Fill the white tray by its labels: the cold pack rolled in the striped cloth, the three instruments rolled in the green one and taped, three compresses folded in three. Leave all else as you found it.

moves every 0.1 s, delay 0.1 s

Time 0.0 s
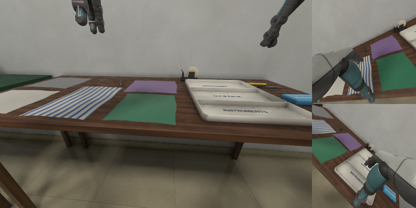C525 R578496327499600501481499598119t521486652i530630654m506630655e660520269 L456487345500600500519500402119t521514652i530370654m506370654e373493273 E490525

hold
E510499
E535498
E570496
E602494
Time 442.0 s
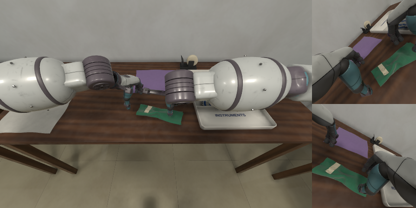C549 R518612344500600500528500596049t521524653i530592654m506593655e625550309 L470611356501600503463503407091t521498653i530386655m506386655e352556286 E500549

R517506496t500498500i500501500m500501500 L514509494498494501500t500502500i500498500m500498500
R514505497t500495500i500504500m500505500 L512508496499496501500t500504500i500496500m500496500
R509504497t500493500i500507500m500507500 L508506497499497501500
R504502499t500490500i500510500m500510500
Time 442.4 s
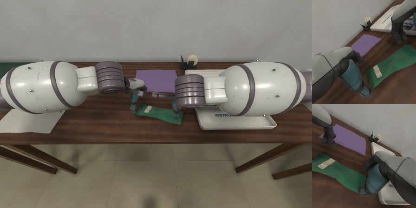C549 R525615342500600500528500596058t521519653i530597655m506598655e631550303 L477615353500600501471501404102t521503653i530381655m506381655e357559291 E500549

Rt500489500i500511500m500511500 Lm500499500
Rt500489500i500511500m500511500 L500501500
Rt501488500i500511500m500511500
Rt501489500i500510500m500510500
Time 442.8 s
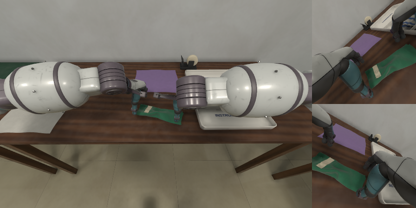C549 R526615342500600500528500596085t521506653i530611655m506611655e632551302 L477616353500600500472500404104t521505653i530380655m506380655e359560292 E500549

hold
hold
R500501500t500499500 L500502500
R500502500 L500504500
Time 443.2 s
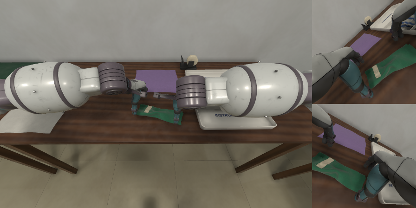C549 R526615342500600500528500596102t522497653i530619655m506619655e632550302 L477616353499600500472500404104t521505653i530380655m506380655e359560292 E500549

R501504500 L500508500t501499500
R501505500 L500510500i500501500e500502499
R501507500 L501512500t500497501i499503501m500501500e501503500
R500508500 L501512500t500499500i500501500e499504499
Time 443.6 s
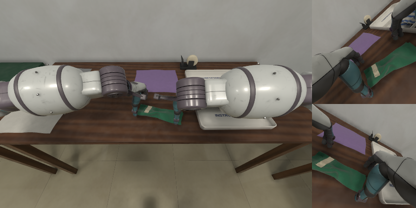C549 R526617342500600500528500596102t522496653i530619655m506619655e632551302 L477619353500600500472500404103t521504653i530380655m506380655e359561292 E500549

R500510500 L500513500t500497500i500502500
R500510501t500501500 L499511501t500501500i500499500m500501500
R500511500 L500511500t500499500i500501500
R500511500 L500510500t500495501i500504501m500503500
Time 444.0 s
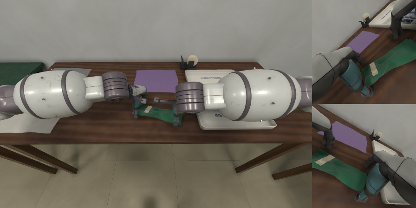C549 R526621342500600500528500596102t522497653i530619655m506619655e632553302 L477624353499600500472500404101t521502654i530381655m506381655e359563292 E500549

R500512500e497504501 L500509500t500501500i500499500m500500499
R500512500i500499500m500499500 L500508500t500496500i500502500m500502500
R500510500 L500506500t500503499i500498499m499500500
R500507500 L500504500t500499500i499500500m500502500
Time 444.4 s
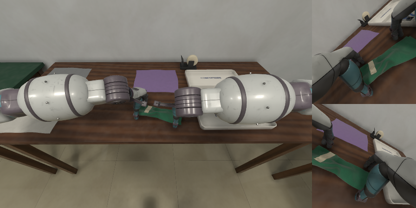C549 R526626342500600500528500596101t522497653i530618655m506619655e632555302 L478627353499600500472500404096t522499654i530384655m506383654e359565292 E500549

Lt500502499i500499499m500499500
R500501500
hold
hold
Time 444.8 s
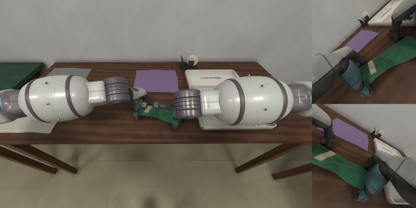C549 R526627342500600500528500596100t522497653i530618655m506618655e632556302 L478628353500600501472501404097t522500653i530383654m506383654e359566292 E500549

Rt500503500i500498500m500499500 Lt500497500i500504500m500502500
Rt500506500i500495500m500496500 Lt500498500i500503500m500501500
Lt500492501i500506501m500503501
Ri500496500m500495500 Lt500484501i500511501m500507501
Rt500504500m500499500 Lt500478500i500514501m500509500
Rt500509501i500495501m500498500 Lt500486500i500508500m500507500
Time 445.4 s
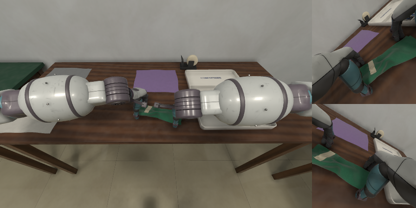C549 R526627342500600500528500596090t522503653i530613655m506615655e632556302 L478628353500600501472501404087t522494654i530390655m506384654e359566292 E500549

Rt499500500i499500500m500498500 Lt500494500i500504500m500505500
Rt500501500i500499500 Lt500501499m500504500
Rt500501500i500498500m500495500 Lt500503500i500501500
Rt500503500i500497500m500495500 Lt500506500i500498500m500501500
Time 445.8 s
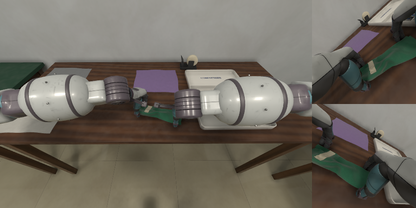C549 R526627342500600500528500596085t521507653i530611655m506613655e632556302 L478628353500600500472500404067t521482654i530397655m506393654e359566292 E500549

Ri500496500m500495500 Lt500507500i500496500
Ri500500499m500499500 Lt500507500
Rt500510500i500495500m500497500 Li500496499m500499500
Rt501518499i500490500m500494499 Lt500502500i500496500
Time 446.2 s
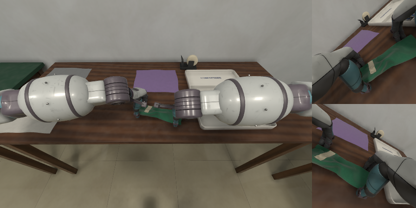C549 R526627342500600500528500596078t522509653i530607655m506608655e632556302 L478628353500600501472501404072t521488653i530397655m506394654e359566291 E500549

Rt501517499i500489500 Lt500495500i500503500m500504500
Rt501522497i500484499m500490499 Lm500505500
Ri500488498m500490499
Rt500507499i500493499m500491500 Lt500499500i500501500m499500500
